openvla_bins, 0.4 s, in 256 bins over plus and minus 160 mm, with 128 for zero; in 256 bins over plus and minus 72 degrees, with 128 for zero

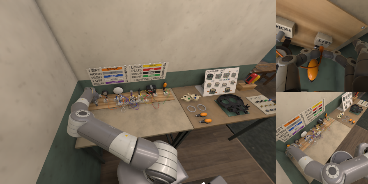R -462 80 1084, -25 26 93, -86 39 -34, 4, tips 0 -16 159, 30 95 176, 0 11 161, -30 95 176. Base. Camera 889, 0 -71 -71

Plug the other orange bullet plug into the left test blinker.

128 130 130 128 128 128 0 128 129 127 128 128 128 128 127 128 128 128 128 128 128 128
